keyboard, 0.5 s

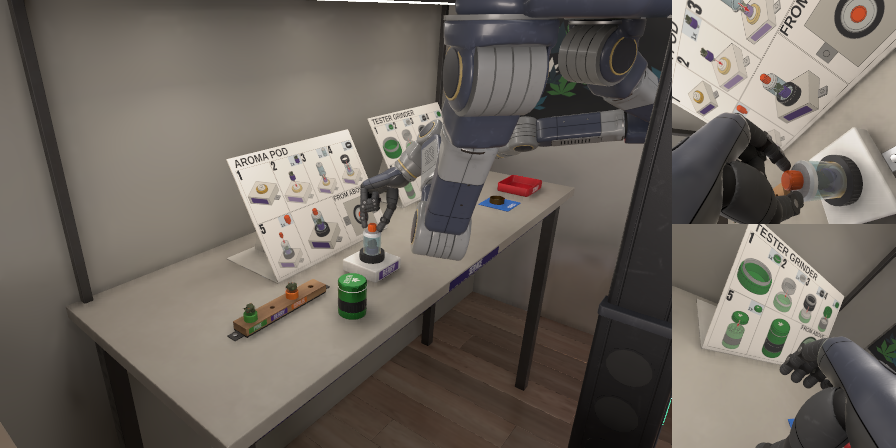R 370 398 1297, -10 93 36, -25 -38 89, 73, tips 15 3 124, 22 91 126, 4 91 125, -13 91 121, -28 93 108. L 81 433 1032, -22 91 -36, 85 0 -53, 12, tips 15 -28 124, 15 -66 126, 7 -45 63, -10 -42 56, -22 -41 51. Base. Camera 550, 0 39 92, 100 1 0

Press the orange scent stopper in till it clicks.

L> r2 i1 l1 z6 thumb 0 2 0 index 0 -1 0 middle 0 3 8 ring 1 2 7 little 0 1 7
